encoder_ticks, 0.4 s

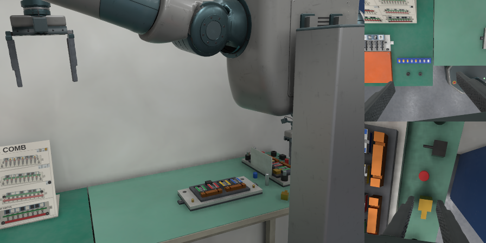R joints 62 66 -112 89 -104 43 -144, 451 -530 26, 0 0 -100, -9 -100 0, 46. L joints 9 108 1 117 110 -91 26, 401 528 535, 0 0 -100, 0 -100 0, 128. Torso joints 928. Base. Camera -500 593 608, 86 -45 -25, -48 -88 -5
2752,2800,776,3055,859,2536,415,46,2153,3273,2058,3380,3303,1013,2344,128,928,0,0,2048

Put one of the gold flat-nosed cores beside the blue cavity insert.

2754,2802,777,3058,860,2540,415,0,2152,3274,2058,3380,3303,1013,2344,128,928,0,0,2048
